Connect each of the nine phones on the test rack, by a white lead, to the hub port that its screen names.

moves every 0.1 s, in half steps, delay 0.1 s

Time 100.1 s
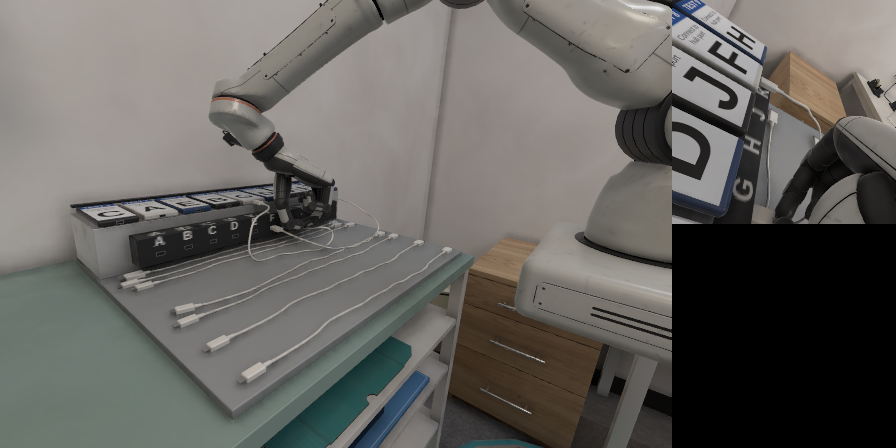C516 R485552427507600501582494556000t522555655i527572657m509562598r486558587l470557579e543440379

R488496511m500500501r500500501
R488496511
R490496512
Ri501494496
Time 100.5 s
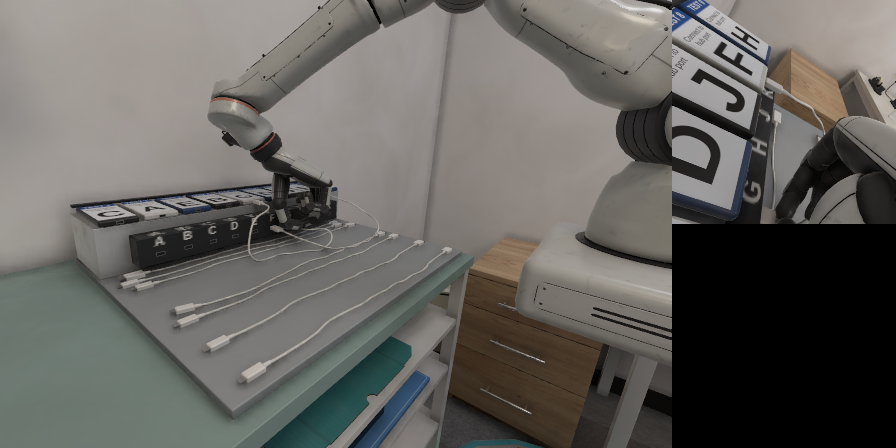C516 R484552428506600500583495556000t520555655i527572657m510562599r486558588l469557580e542442380

Rt505506497
Ri502493496m499500500
hold
R496496507t505507496i502491495m500500499r500500499l501500499
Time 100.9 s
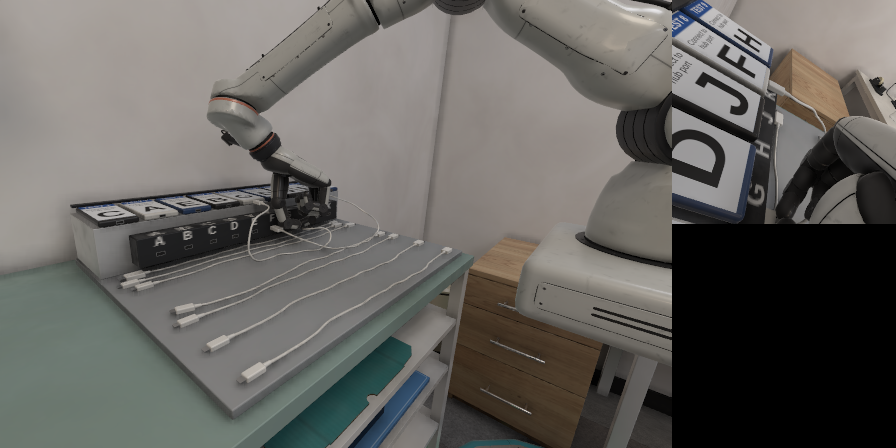C516 R483552428506600500583495556000t520555655i527572657m509562599r486558588l469557580e542442380

R494496508
R493496510t505509496i501490494m500500498r500501498
R490496510
Rt505510495i501489493m500500498l500501499
